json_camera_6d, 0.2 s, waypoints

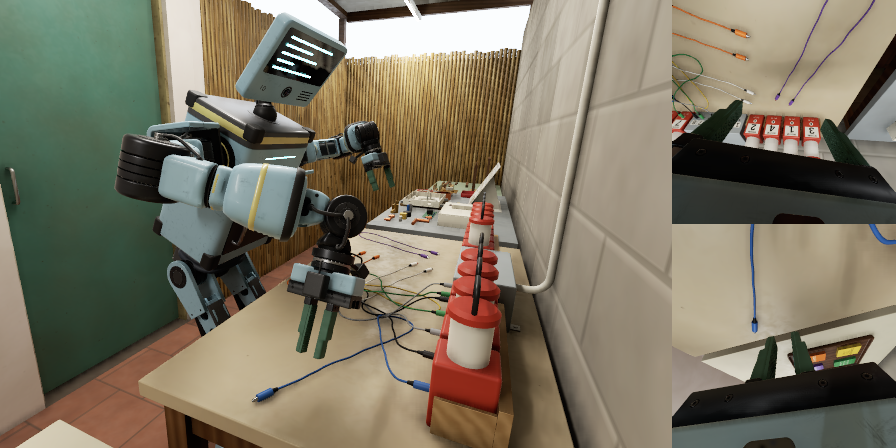R -38 191 545, -23 96 -14, 88 15 -44, 21. L 177 -142 1296, 31 95 -2, 61 -18 77, 110. Base. Camera 413, 3 -97 -25
{"right": {"position": [-0.038, 0.191, 0.545], "rotation": [0.406, 0.228, 0.885, 0.884, 0.148, -0.444], "gripper": 0.021}, "left": {"position": [0.177, -0.142, 1.296], "rotation": [-0.733, 0.249, 0.633, 0.606, -0.183, 0.774], "gripper": 0.110}, "base": [0.000, 0.000, 0.000]}

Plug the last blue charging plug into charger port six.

{"right": {"position": [-0.065, 0.195, 0.549], "rotation": [0.604, 0.269, 0.750, 0.727, 0.198, -0.657], "gripper": 0.021}, "left": {"position": [0.177, -0.141, 1.296], "rotation": [-0.733, 0.249, 0.633, 0.606, -0.183, 0.774], "gripper": 0.110}, "base": [0.000, 0.000, 0.000]}
